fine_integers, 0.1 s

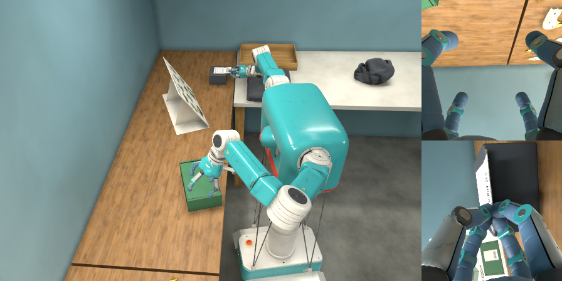R 149 -909 901, 77 -58 -27, 27 68 -68, 0, tips 0 -5 124, 7 0 123, 0 7 122, -7 0 124. L 439 249 1169, 42 0 -91, -52 82 -25, 90, tips 0 52 124, 51 0 123, 0 -51 123, -52 0 123. Base. Camera 462 1056 2102, -6 -74 -67, -99 11 -4
14868,-90940,90136,-1398,19651,-9789,0,0,-515,12350,736,0,12259,0,678,12218,-674,0,12365,43889,24925,116928,-8235,25927,-1883,8973,0,5177,12360,5132,0,12336,0,-5136,12333,-5153,0,12347,0,0,0

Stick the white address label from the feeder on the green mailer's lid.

14518,-90831,90219,-1397,19671,-9773,54,0,1350,11178,-1527,0,10658,0,-1487,10640,1859,0,10531,43886,24933,116925,-8237,25930,-1883,8981,0,5194,12358,5095,0,12354,0,-5171,12332,-5189,0,12346,-14,-1,0
